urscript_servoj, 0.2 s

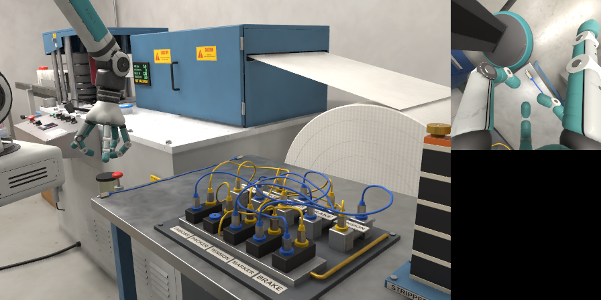R joints -5 12 130 7 51 19, 388 53 916, -24 7 -97, 91 -32 -25, 40, tips 0 -28 132, 109 -35 132, 16 23 132, -17 23 132, -112 -36 130. Torso joints 654. Base. Camera -288 -756 1189, 82 50 -26, 51 -86 -3
servoj([-0.0854, 0.2144, 2.2753, 0.1229, 0.8938, 0.3312])
rq_move(190)
set_thumb([0.000, -0.028, 0.132])
set_index([0.109, -0.035, 0.132])
set_middle([0.016, 0.023, 0.132])
set_ring([-0.017, 0.023, 0.132])
set_little([-0.112, -0.036, 0.130])
set_torso([0.654])
set_base([0.000, 0.000, 0.0000])

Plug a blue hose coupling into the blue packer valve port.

servoj([-0.0827, 0.3268, 2.2765, 0.1444, 0.7829, 0.2760])
set_index([0.112, -0.037, 0.129])
set_middle([0.017, 0.023, 0.132])
set_little([-0.113, -0.037, 0.129])
set_base([0.000, 0.000, 0.0007])
